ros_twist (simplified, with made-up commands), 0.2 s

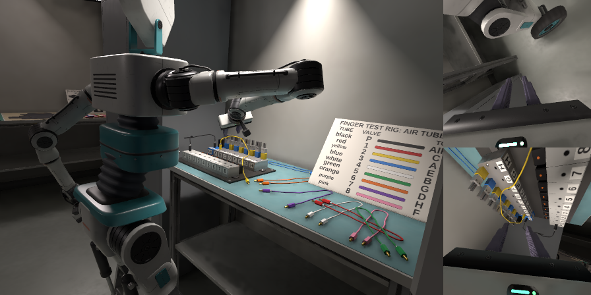R 476 -25 1026, 58 64 -50, -81 53 -27, 50. L 63 372 513, 49 -19 -85, -77 36 -52, 30. Base. Camera -382 -810 1207, 70 68 -21, 71 -71 5

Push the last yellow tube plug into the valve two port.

right_twist: {linear: {x: -0.051, y: -0.125, z: -0.048}, angular: {x: -0.63, y: 0.07, z: 0.24}}
right_gripper: {position: 0.050}
left_twist: {linear: {x: 0.000, y: 0.000, z: 0.000}, angular: {x: 0.00, y: 0.00, z: 0.00}}
left_gripper: {position: 0.030}
cmd_vel: {linear: {x: 0.000, y: 0.000}, angular: {z: 0.00}}
